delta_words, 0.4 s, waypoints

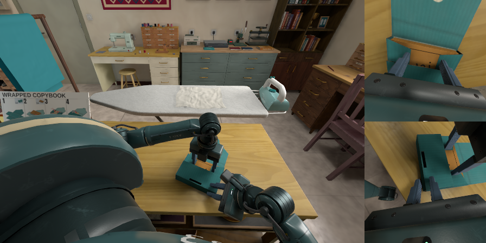R 104 498 253, -49 71 51, 42 -32 85, 20. L 87 503 359, 1 100 0, 89 0 -46, 71. Base. Head 44 38. Camera 539, 0 62 79, 100 0 0

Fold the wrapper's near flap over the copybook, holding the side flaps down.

R right 8 down 8 away 9 tipaway 0 open 1 L down 12 near 1 tipnear 1 B500500500
